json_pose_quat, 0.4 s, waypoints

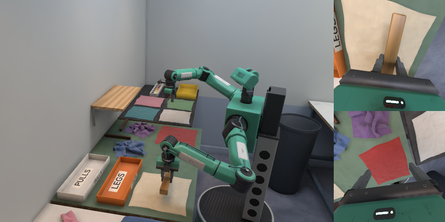R 578 13 1036, 0 0 -100, 0 -100 0, 110. L 323 646 884, 1 0 -100, -97 -23 -1, 33. Base. Camera -82 1708 1754, 34 -85 -39, -92 -39 5
{"right": {"position": [0.578, 0.013, 1.036], "rotation": [0.001, 1.000, 0.000, -0.001], "gripper": 0.110}, "left": {"position": [0.323, 0.646, 0.884], "rotation": [0.002, -0.784, 0.621, -0.003], "gripper": 0.033}, "base": [0.000, 0.000, 0.000]}

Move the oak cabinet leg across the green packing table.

{"right": {"rotation": [0.000, 1.000, 0.000, -0.001]}, "left": {"position": [0.323, 0.648, 0.851], "gripper": 0.028}}
